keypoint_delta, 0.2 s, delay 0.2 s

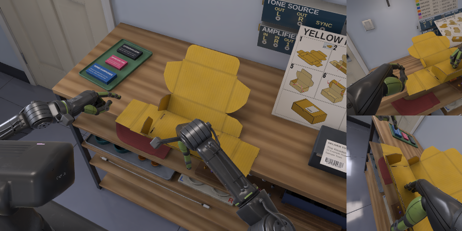R -13 905 622, 1 100 -5, -18 5 98, 96, tips 16 -12 123, 21 105 125, 4 108 125, -13 107 122, -28 104 102. L -263 855 743, 52 84 13, -44 40 -81, 0, tips 32 -78 94, 29 -110 121, 5 -40 64, -10 -38 59, -22 -37 54. Base. Camera 1704, -4 76 65, 100 6 0

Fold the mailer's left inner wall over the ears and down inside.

R500507501500497499502504484t500500500i500501500m501489503r500500500l500500500 L495504502508494510504493511t501500501m500500501r500500500l500500501 B500500500
